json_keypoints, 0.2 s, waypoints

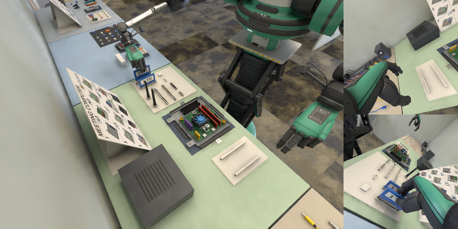R 436 -426 87, 2 8 -100, 17 98 9, 0, tips 16 39 123, 24 54 125, 6 54 125, -10 41 58, -21 40 52. L 413 328 212, 0 -1 -100, -100 1 0, 68, tips 16 -5 125, 23 -88 126, 6 -89 126, -10 -40 66, -21 -39 59. Base. Camera 846 295 703, -39 -47 -79, -72 69 -5
{"right": {"points": [434.1, -436.4, 206.9, 434.6, -436.3, 86.5, 438.1, -416.4, 88.2], "thumb": [15.5, 38.7, 123.4], "index": [24.5, 54.0, 125.1], "middle": [6.2, 54.0, 125.0], "ring": [-9.7, 40.8, 57.7], "little": [-21.1, 39.6, 52.4]}, "left": {"points": [412.8, 329.1, 331.7, 369.1, 328.9, 211.6, 457.5, 327.7, 211.9], "thumb": [15.5, -5.2, 124.6], "index": [23.4, -88.2, 125.6], "middle": [6.4, -88.8, 125.7], "ring": [-9.8, -40.2, 66.1], "little": [-20.9, -38.8, 59.4]}, "base": [0.0, 0.0, 0.000]}

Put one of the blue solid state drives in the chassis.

{"right": {"points": [432.9, -427.5, 250.6, 433.3, -427.1, 130.2, 436.7, -407.5, 131.9], "thumb": [21.5, 79.2, 98.6], "index": [18.8, 32.1, 114.1], "middle": [4.0, 33.1, 112.3], "ring": [-9.7, 41.7, 55.9], "little": [-21.2, 40.6, 51.5]}, "left": {"points": [412.5, 329.4, 331.9, 368.9, 329.1, 211.7, 457.2, 328.0, 212.1], "thumb": [15.4, -5.0, 124.6], "index": [23.4, -88.4, 125.6], "middle": [6.4, -89.0, 125.8], "ring": [-9.9, -40.2, 66.2], "little": [-21.0, -38.9, 58.9]}, "base": [0.3, 0.1, 0.000]}
